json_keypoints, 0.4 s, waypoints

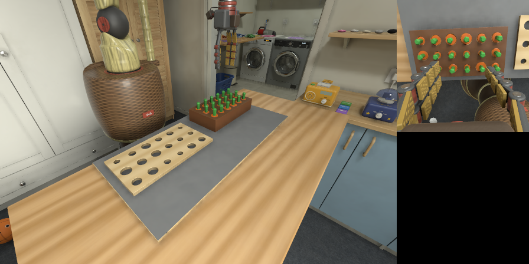R 456 248 255, 1 1 -100, 6 -100 -1, 75. Camera 933 -354 419, -61 57 -55, 69 72 -2
{"arm": {"points": [455.0, 247.1, 374.8, 453.2, 295.4, 255.1, 458.7, 200.5, 254.5]}}

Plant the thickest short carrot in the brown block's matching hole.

{"arm": {"points": [454.1, 249.5, 379.8, 449.8, 323.8, 260.0, 458.1, 175.7, 259.6]}}
